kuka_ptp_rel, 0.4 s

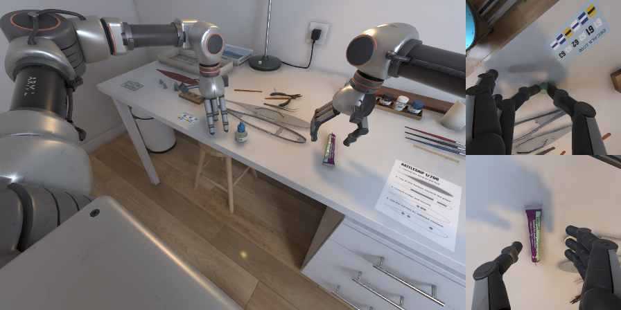R joints 103 0 -95 69 110 -85 -40, 629 71 59, -6 11 -99, -31 94 13, 72, tips 0 -45 145, 23 45 147, 0 45 147, -23 44 147. L joints 118 61 -124 85 -76 82 71, 559 438 22, 0 0 -100, 62 79 0, 10, tips 0 15 145, 23 -79 145, 0 -13 147, -23 -79 145. Torso joints 444. Camera 117 46 426, 57 40 -71, 57 -82 0

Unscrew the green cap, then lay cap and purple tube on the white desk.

R: PTP_REL {A1 5.83, A2 3.58, A3 4.72, A4 4.90, A5 3.70, A6 -5.56, A7 3.34}
R: GRIP(99.8)
R: SET_thumb({thumb_x 0.0, thumb_y -5.2, thumb_z 0.2})
R: SET_index({index_x 0.0, index_y 5.8, index_z 0.2})
R: SET_middle({middle_x 0.0, middle_y 5.0, middle_z 0.2})
R: SET_ring({ring_x 0.0, ring_y 5.5, ring_z 0.2})
L: PTP_REL {A1 1.26, A2 -0.08, A3 0.54, A4 -0.23, A5 0.39, A6 1.76, A7 -0.08}
L: GRIP(34.4)
L: SET_thumb({thumb_x 0.0, thumb_y 14.8, thumb_z 0.1})
L: SET_index({index_x 0.0, index_y -15.5, index_z -9.3})
L: SET_middle({middle_x 0.0, middle_y -13.9, middle_z -0.4})
L: SET_ring({ring_x 0.0, ring_y -15.5, ring_z -9.2})
